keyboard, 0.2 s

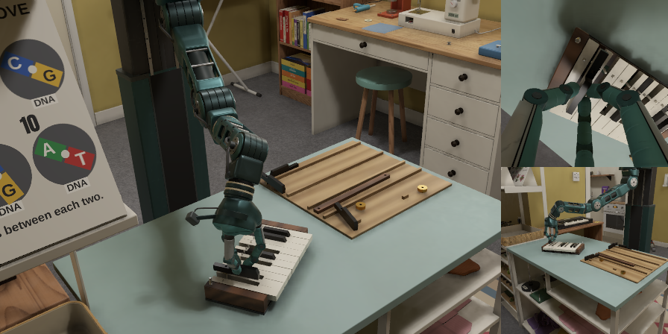R -67 757 989, -2 100 -3, 40 3 91, 10, tips 0 -16 153, 10 6 152, -11 6 152. Base. Camera 836, -3 47 88, 100 6 0

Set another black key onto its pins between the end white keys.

> a1 f1 k1 e1 x10
